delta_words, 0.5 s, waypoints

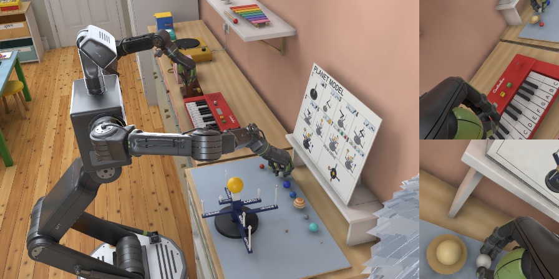R 222 985 1264, 10 99 2, 99 -10 -3, 16, tips 16 31 124, 23 62 125, 6 61 125, -10 40 63, -21 39 57. L -141 787 1691, 0 100 0, -98 0 20, 0, tips 15 -43 124, 24 -51 125, 5 -51 125, -10 -41 61, -22 -40 55. Base. Camera 1802, -3 54 84, 100 5 0

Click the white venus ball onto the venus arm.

R left 6 up 17 near 1 close 15t501510497i499495499m499493497r500501494l500500496 L right 0 tipaway 0 open 1t500497499i500502500m501502499r500500500l501500499
